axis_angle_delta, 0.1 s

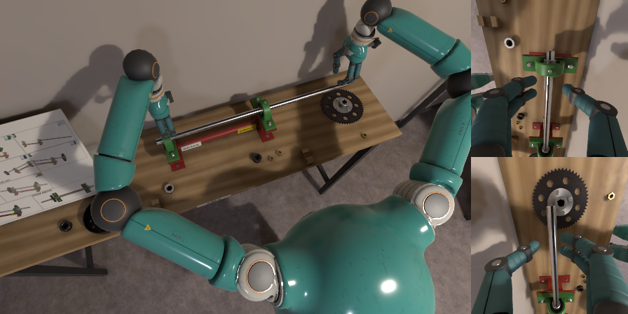R 561 -281 159, 0 2 -100, -100 1 0, 31, tips 0 -24 145, 12 24 146, -12 23 146. L 552 321 181, 0 -1 -100, 100 0 0, 40, tips 0 29 145, 12 -28 147, -12 -28 147. Base. Camera 101 279 841, 39 -16 -91, -35 -94 1

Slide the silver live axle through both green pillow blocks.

right position: 0.1 -5.0 0.0; rotation: -0.73 -0.68 0.03 0.5; gripper: 3.1; thumb: 0.0 0.0 0.0; index: 0.0 0.0 0.0; middle: 0.0 0.0 0.0
left position: 0.0 0.0 0.0; gripper: 4.0; thumb: 0.0 0.0 0.0; index: 0.0 0.0 0.0; middle: 0.0 0.0 0.0
base: 0.0 0.0 0.0
